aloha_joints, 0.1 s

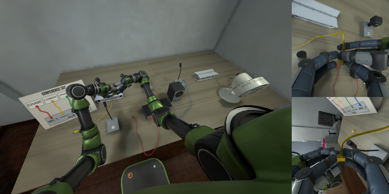R joints -6 39 65 110 -101 96, 616 65 1050, -22 90 -39, 29 -32 -90, 9, tips 0 -13 144, 12 11 146, -12 14 146. L joints -2 22 121 54 -96 121, 598 75 1053, 44 -28 -85, 5 -94 33, 12, tips 0 16 146, 12 -12 147, -12 -14 147. Torso joints 562. Base. Camera 108 -21 1562, 60 -18 -78, -28 -96 0
[-0.041, 0.389, 2.109, 0.940, -1.680, 2.111, 0.10, 0.000, 0.016, 0.146, 0.012, -0.012, 0.147, -0.012, -0.014, 0.147, -0.105, 0.673, 1.126, 1.918, -1.758, 1.672, 0.07, 0.000, -0.013, 0.144, 0.012, 0.011, 0.146, -0.012, 0.014, 0.146, 0.562, 0.000, 0.000, 0.000]

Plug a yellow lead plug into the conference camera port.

[-0.041, 0.388, 2.109, 0.940, -1.679, 2.111, 0.20, 0.000, 0.023, 0.146, 0.012, -0.020, 0.146, -0.012, -0.021, 0.147, -0.104, 0.672, 1.127, 1.918, -1.758, 1.672, 0.00, 0.000, -0.004, 0.140, 0.012, 0.005, 0.143, -0.012, 0.006, 0.143, 0.562, 0.000, 0.000, 0.000]
